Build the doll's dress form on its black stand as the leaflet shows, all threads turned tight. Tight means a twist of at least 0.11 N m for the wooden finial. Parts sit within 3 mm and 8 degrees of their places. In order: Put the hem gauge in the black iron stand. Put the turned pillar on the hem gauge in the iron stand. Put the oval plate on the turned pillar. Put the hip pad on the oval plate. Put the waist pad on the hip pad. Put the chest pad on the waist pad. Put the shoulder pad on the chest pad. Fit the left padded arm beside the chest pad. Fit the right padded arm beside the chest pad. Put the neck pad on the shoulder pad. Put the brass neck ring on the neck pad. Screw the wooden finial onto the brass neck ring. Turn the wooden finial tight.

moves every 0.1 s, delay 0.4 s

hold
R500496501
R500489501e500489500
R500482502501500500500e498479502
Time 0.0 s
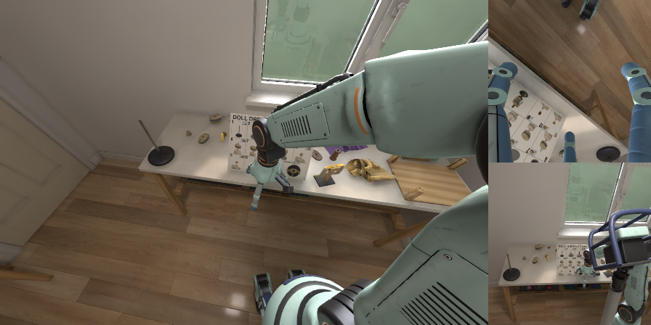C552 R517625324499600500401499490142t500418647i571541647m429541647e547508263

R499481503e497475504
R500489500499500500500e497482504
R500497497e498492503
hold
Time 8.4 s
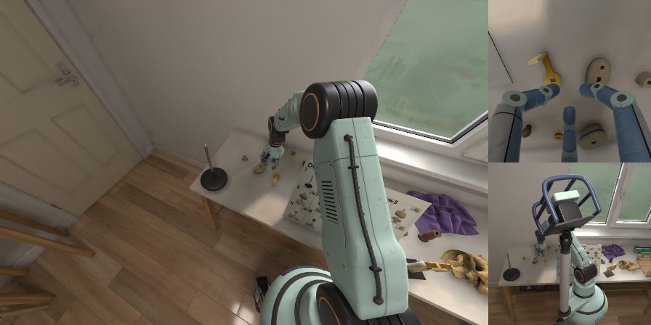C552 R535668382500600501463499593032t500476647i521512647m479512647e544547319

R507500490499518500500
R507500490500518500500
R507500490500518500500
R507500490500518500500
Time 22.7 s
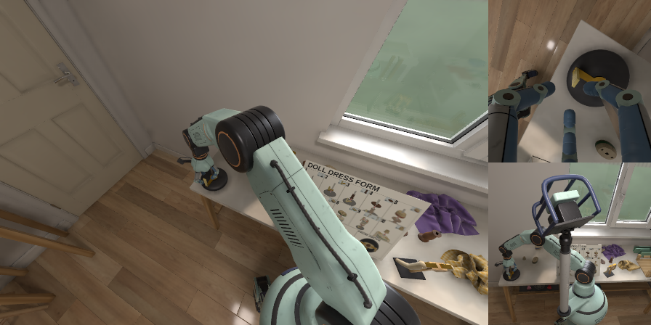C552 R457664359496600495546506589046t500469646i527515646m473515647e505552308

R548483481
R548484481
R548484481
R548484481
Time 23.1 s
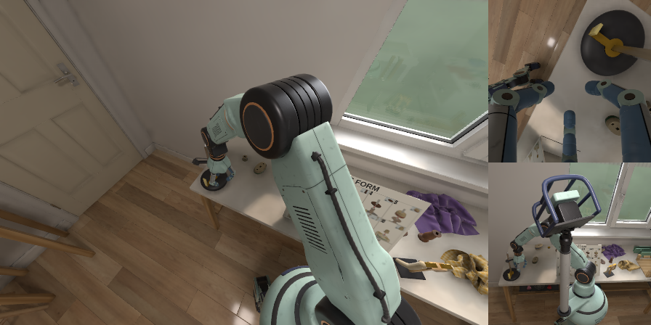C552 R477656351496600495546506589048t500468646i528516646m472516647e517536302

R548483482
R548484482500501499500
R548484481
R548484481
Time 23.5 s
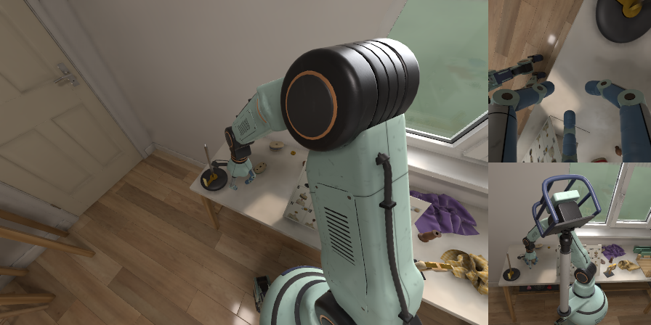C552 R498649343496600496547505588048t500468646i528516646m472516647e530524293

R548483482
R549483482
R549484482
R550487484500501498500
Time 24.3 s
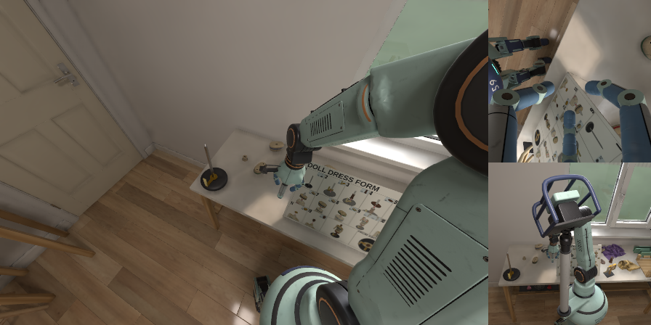C552 R540635326496600497548504588048t500468646i528516646m472516647e550509270

R555500497
R555499495500501499500
R555497491
R553494488
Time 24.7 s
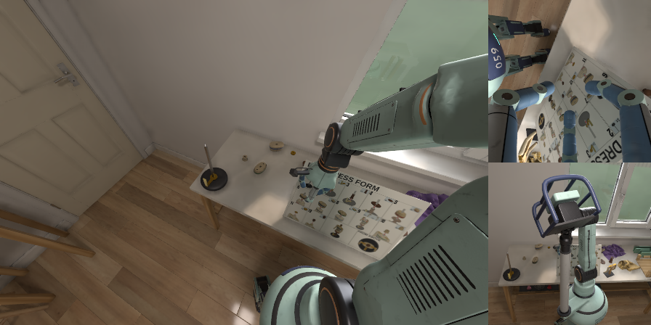C552 R562632322497600497549504587048t500468646i528516646m472516647e554507264

R552493485500500498500
R552491483
R550490481
R552490481
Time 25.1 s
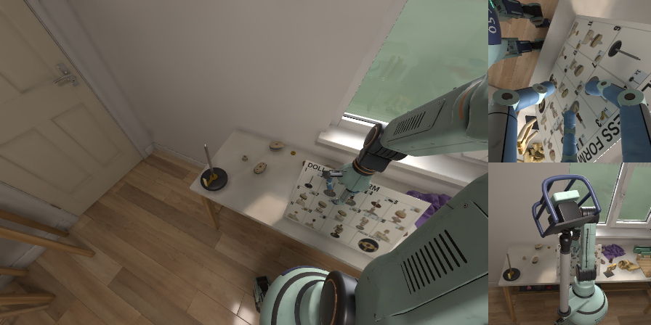C552 R586631319497600498549503587048t500468646i528516646m472516647e559508266

R552490481500501499500
R551490481
R551490481
R552491481
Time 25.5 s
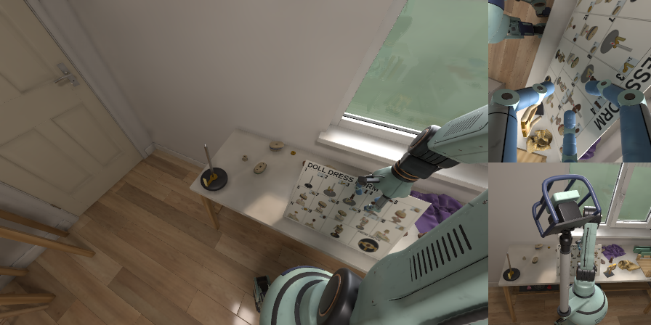C552 R608627312498600499549502587048t500468646i528516646m472516647e564508265

R552492482500500498500
R552499484
R551509487500501499500
R548521493
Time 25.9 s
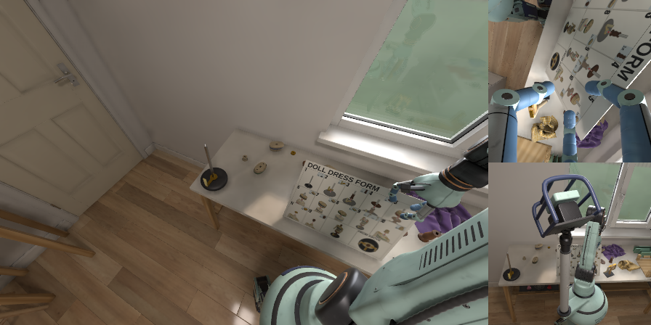C552 R630623304498600499550502586048t500468646i528516646m472516647e572510266

R544531498
R541538501
R539540502
R539540502
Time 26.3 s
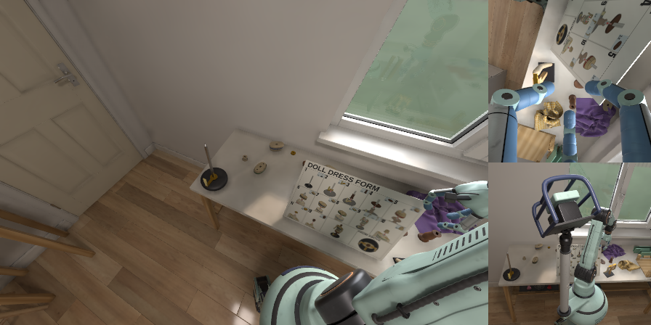C552 R652622297499600500551501586048t500468646i528516646m472516647e586514267

R538540502501501499500
R538541503
R539541503
R537539502501500498500
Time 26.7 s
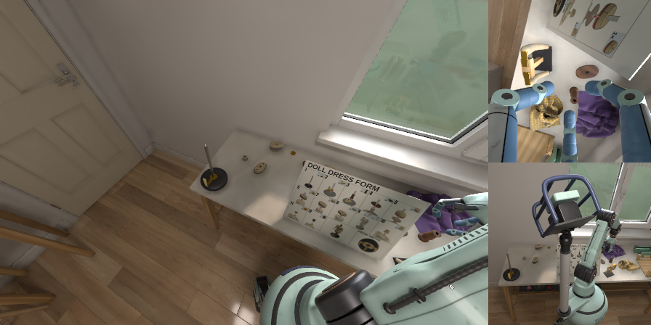C552 R670637297499600499551501586048t500468646i528516646m472516647e604526272

R535537502
R528529502
R519520502
R509511501
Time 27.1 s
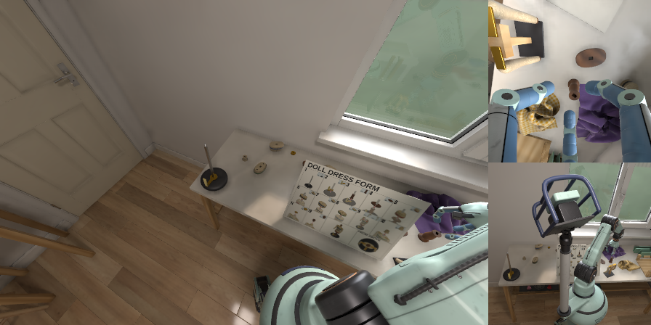C552 R686653298499600500552501586048t500468646i528516646m472516647e620541275

hold
hold
hold
R500508500
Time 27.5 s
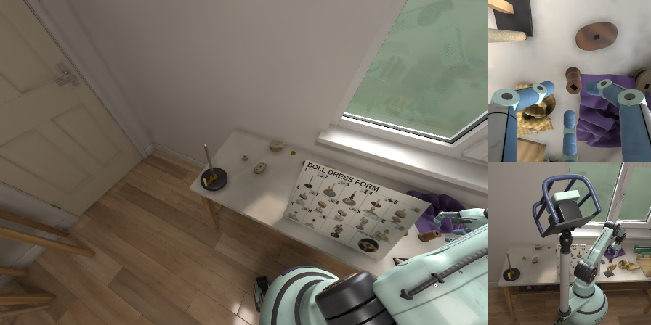C552 R698666298500600500552500586048t500468646i528516646m472516647e629556276

R499516499
R499523499
R499525499
R499521500
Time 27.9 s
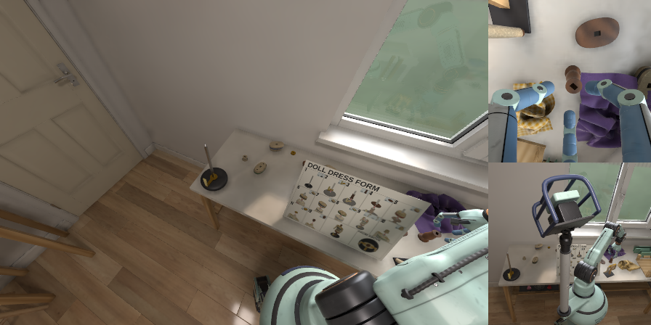C552 R699667298500600501552499586048t500468646i528516646m472516647e630557276

R499515500
R500508500
hold
hold
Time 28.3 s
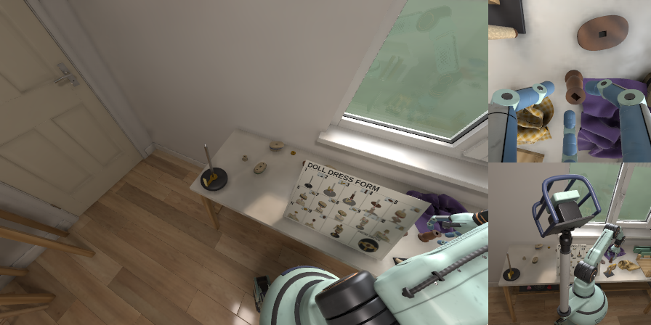C552 R698675298500600500552500586048t500468646i528516646m472516647e632561276

hold
Ri496498501m504498501
hold
hold
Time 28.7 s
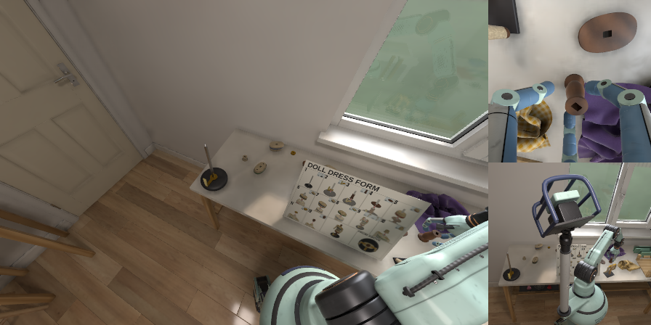C552 R698680298500600501552499586048t500468646i528516646m472516647e633564277

Ri496498501m504498501
hold
Ri496498501m504498501
Rm504498500
Ri496498500m505497500
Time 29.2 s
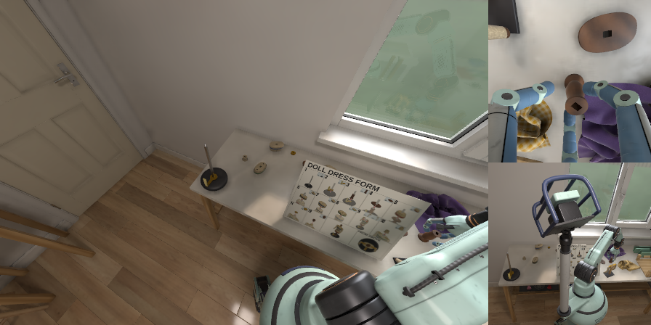C552 R698680298500600501552499586042t500468646i524514647m476514648e633564277

Ri495497500m505497499
Ri495497499m505497499
Ri495497499m506497498
Ri494497499
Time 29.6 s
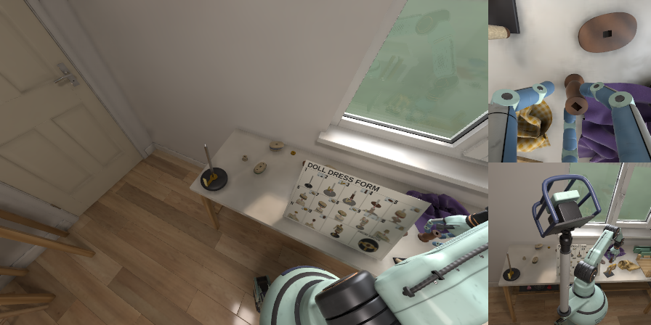C552 R698680298500600501552499586036t500468646i521512648m480512649e633564277

Rm505498499
hold
R500500500
Ri495499498m506499498
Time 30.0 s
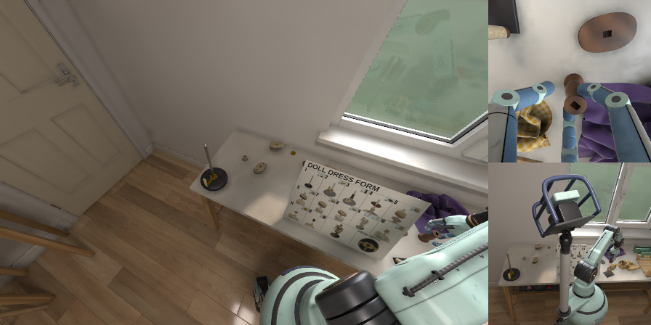C552 R698680298500600501552499586032t500468646i518510649m483509648e633564277

hold
R500499500
R500491500
R500480500
R497467504500499500500
R494458509500497500500
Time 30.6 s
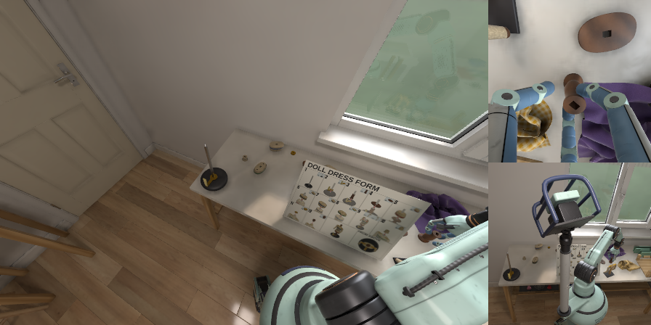C552 R698679298500600501552499586031t500468646i518509649m482508649e633564277

R488456518500494500500
R482458526500491500500
R479460530499490501500
R478461530499489501500
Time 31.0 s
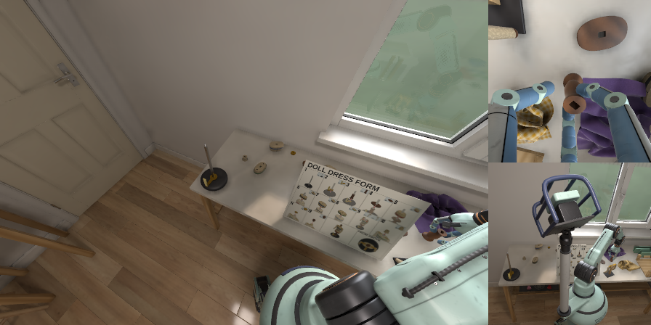C552 R698671299500600501551499586031t500468646i518509649m483508649e631558276

R477462529500489501500
R474462528500489500500
R470465528500488500500
R466468527500488501500
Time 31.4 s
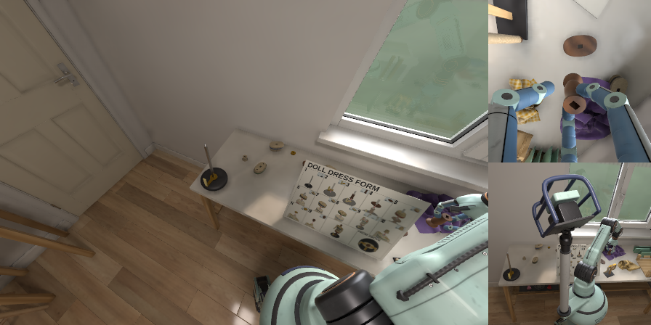C552 R691653309501600500541499591031t500468646i518509649m483508649e622547279

R462473525500488501500
R459475523500488501500
R456479521500488501500
R454483519500488501500
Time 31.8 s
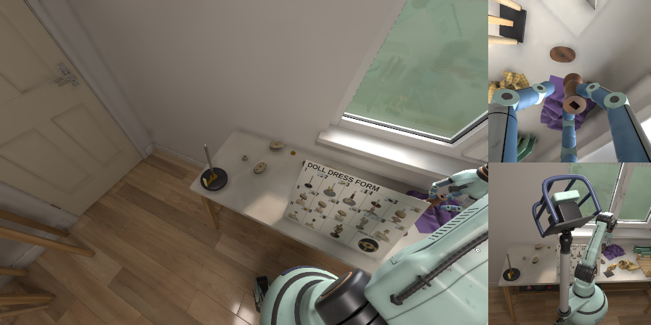C552 R679637321501600500524499597031t500468646i518509649m483508649e610537283

R452485518500488500500
R452485518500488500500
R451485518500488501500
R451486517500488501500
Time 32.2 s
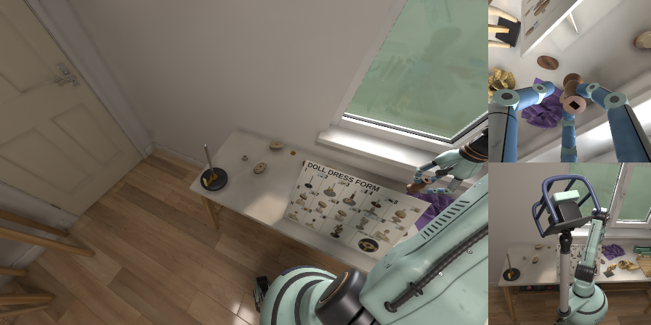C552 R661626331501600500506500600031t500468646i518509649m483508649e598528284

R452487517500488501500
R452487517500488501500
R450487517500489501500
R451488516500489501500
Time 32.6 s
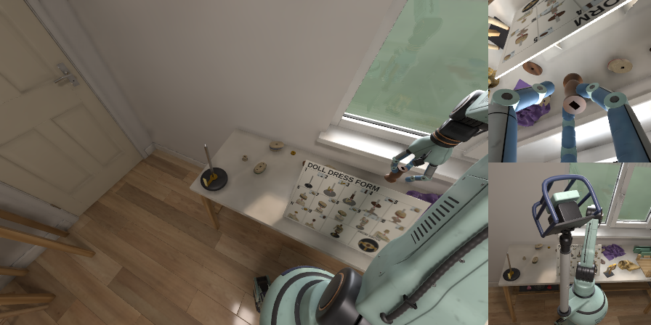C552 R640619339501600500488500599031t500468646i518509649m483508649e584520283

R450489515500489501500
R450490514500490501500
R450491513500490501500
R449491513500490501500
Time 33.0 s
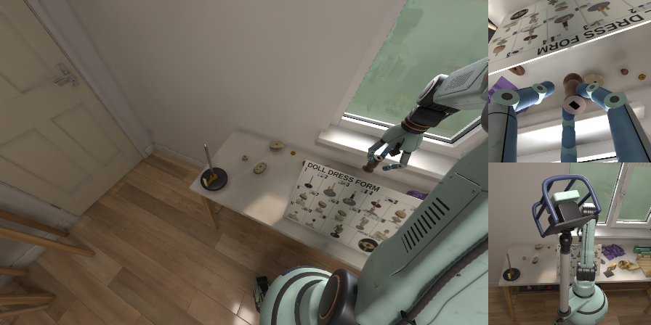C552 R618614346501600500471500596031t500468646i518509649m483508649e573516281

R449492512500490500500
R448492511500491500500
R448493511500491501500
R448494511500491501500
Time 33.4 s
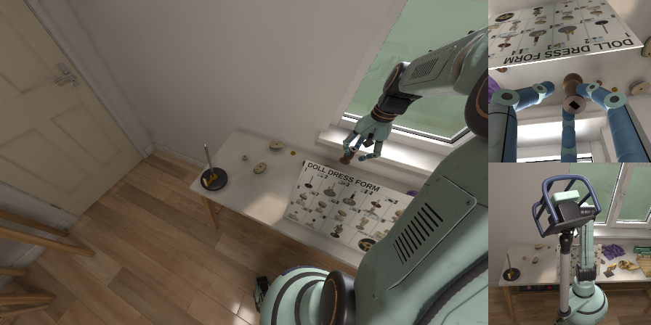C552 R596609352501600500456500590031t500468646i518509649m483508649e564513279

R448495510500491501500
R447496509499492501500
R447496509500492501500
R447495510500492501500
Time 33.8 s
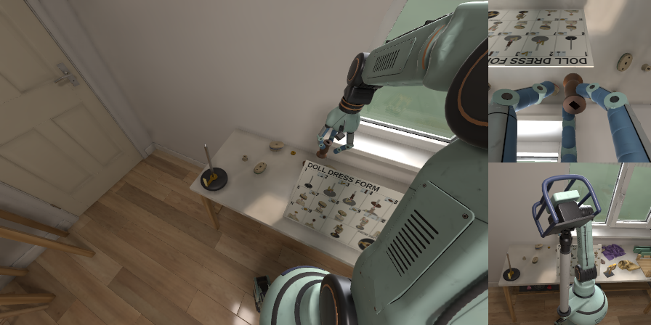C552 R574606357501600500444500583031t500468646i518509649m483508649e558512278

R448495509500492501500
R448496509500491501500
R447496509500491501500
R447495509500492501500
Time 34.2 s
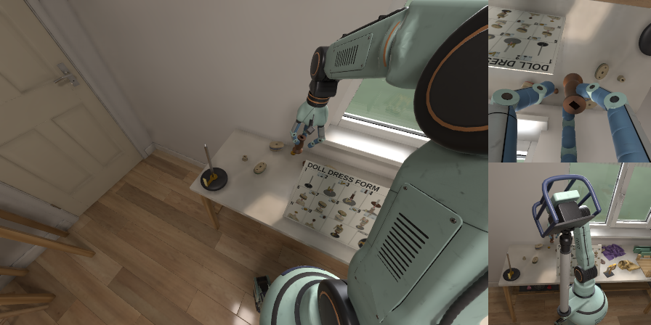C552 R551604360501600500434501575031t500468646i518509649m483508649e552513279

R448495509500492501500
R447496510500491501500
R448497509500491501500
R447498509500491501500
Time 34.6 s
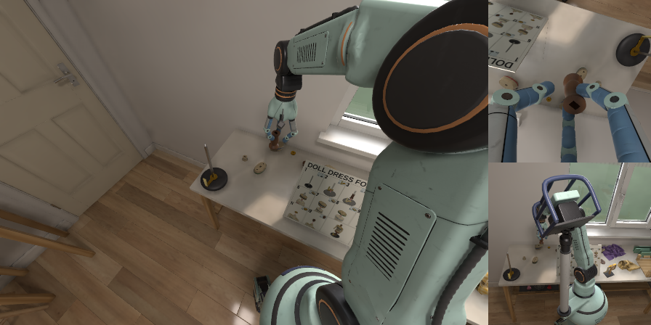C552 R528602364501600500424501565031t500468646i518509649m483508649e545515284

R447500509500490501500
R447502509500489500500
R447504508500488500500
R448505508500488501500
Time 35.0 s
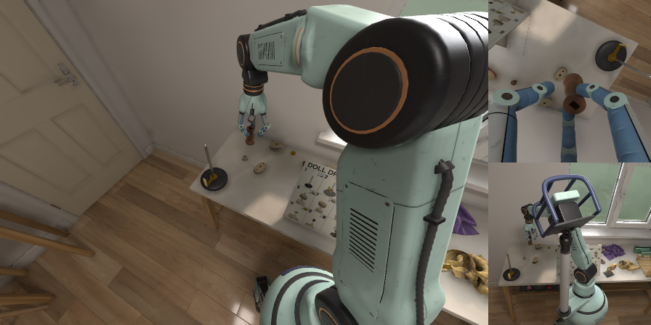C552 R505600368501600499417501555031t500468646i518509649m483508649e536520290

R449506508500488501500
R454508507500489501500
R466512505500491501500
R482515503500495501500
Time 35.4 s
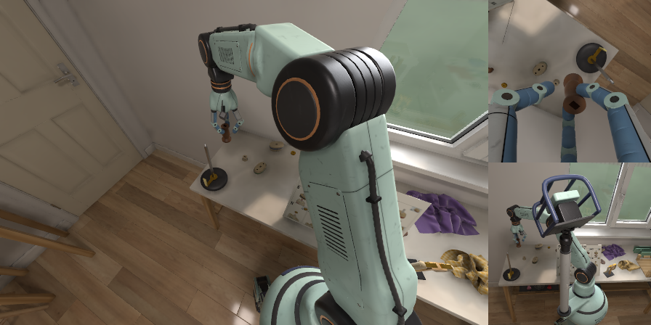C552 R482600372501600499409502541031t500468646i518509649m483508649e524529298

R493510501
hold
hold
hold
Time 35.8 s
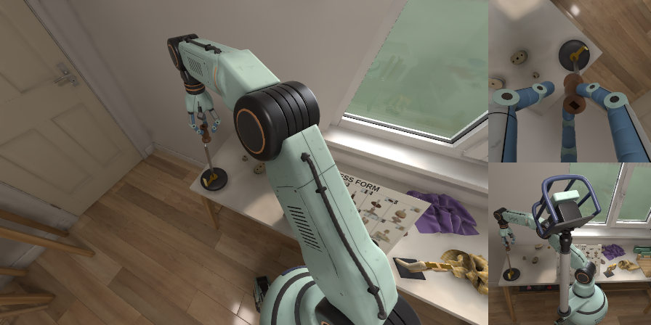C552 R463604374501600499403501526031t500468646i518509649m483508649e513542305

hold
R501501500501499500500
R501502500
R501503500500498500500
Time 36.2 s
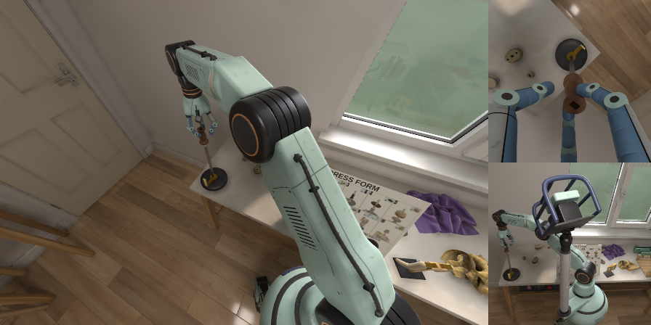C552 R461606375500600499403501524031t500468646i518509649m483508649e511544306

R501504500
R500505500
R500505500
R500505500
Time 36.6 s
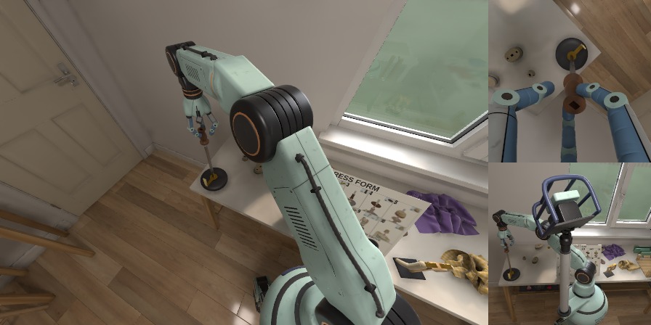C552 R461607375500600500403500523031t500468646i518509649m483508649e511543305

R500505500
R500505500
R500505500
R500505500
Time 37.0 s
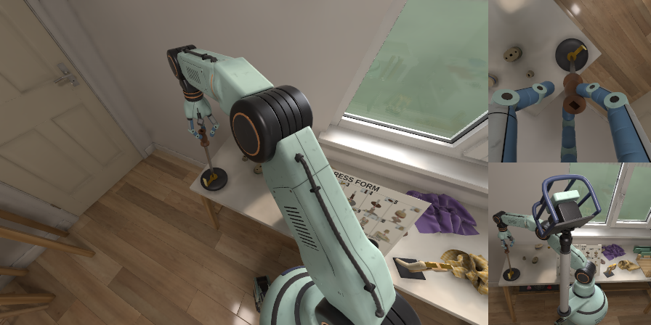C552 R461609375500600499402501522031t500468646i518509649m483508649e512543305

R500505500
R500505500
R500506500
R500506500
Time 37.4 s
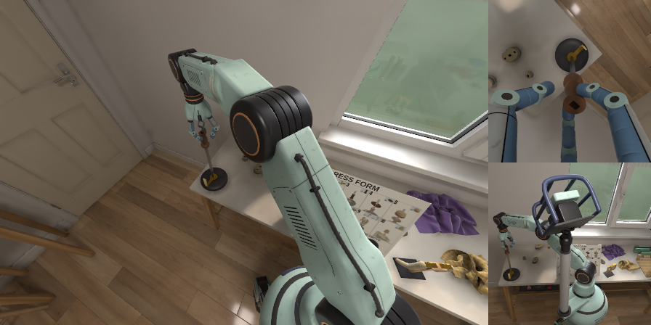C552 R461611375500600499402500522031t500468646i518509649m483508649e511543305

R500505500
hold
R500501500
hold
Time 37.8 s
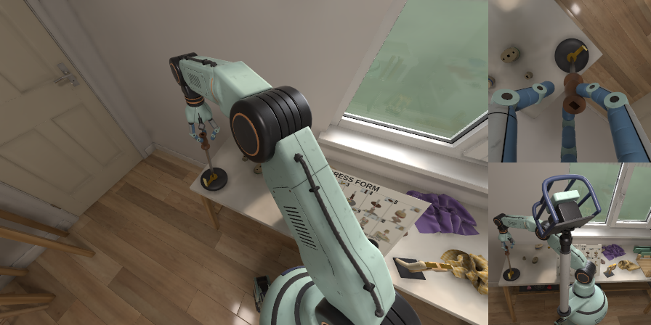C552 R461614375500600499402500522031t500468646i518509649m483508649e511544306

hold
R501507500501500504500
R502515500502500508500
R502521500502500511500
R502525499503500513500
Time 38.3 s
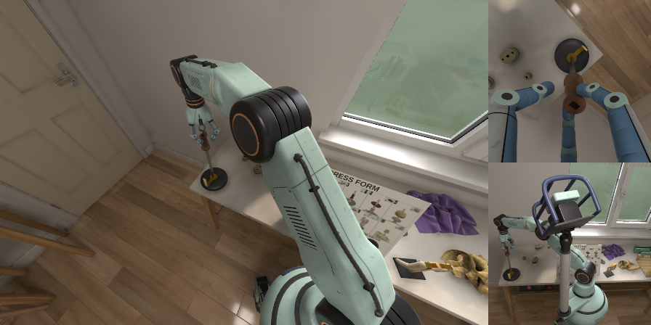C552 R461615375500600499402500522031t500468646i518509649m483508649e511544306

R502526499503500513500
R502525500503500513500
R502527500503500514500
R502526500503500514500
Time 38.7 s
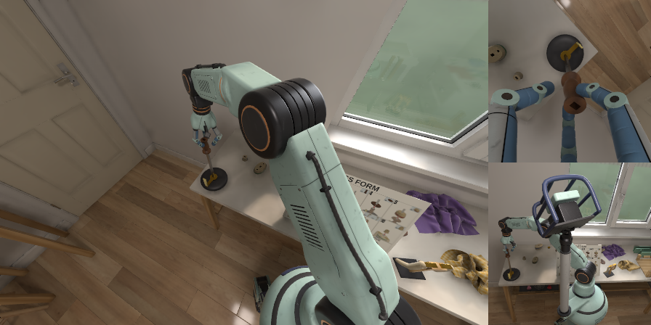C552 R461622375488599502403488522031t500468646i518508649m483508649e515540305

R502526500503500514500
R502527499503500513500
R502530500503501511500
R501533500502501508500
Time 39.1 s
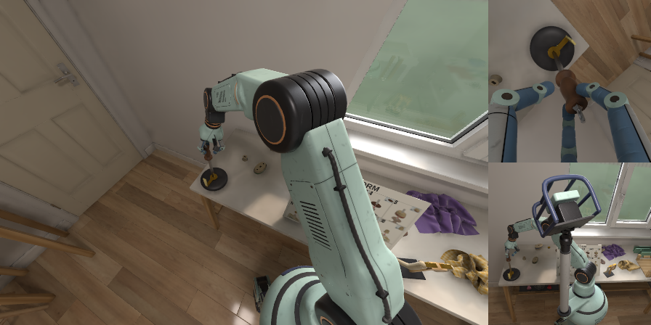C552 R461634375468595506408468521031t500468646i518508649m483508648e520537304

R501537500501500504500
R500538501
R500540500
R500540500
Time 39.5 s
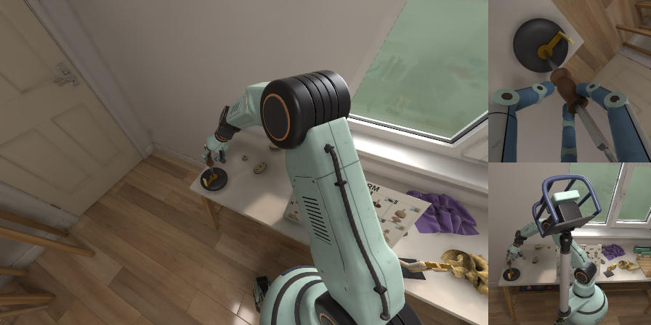C552 R461646375452587510415451520031t500468646i518508649m483508648e523538307

R500533500
R500527500
R500518500
R500511500
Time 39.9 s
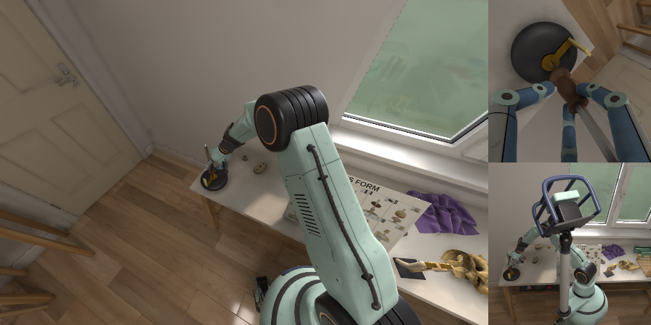C552 R461663375450586510416449519031t500468646i519508649m483508648e521547314

R500504500
hold
hold
R500501500t500498500i509505500m492505500
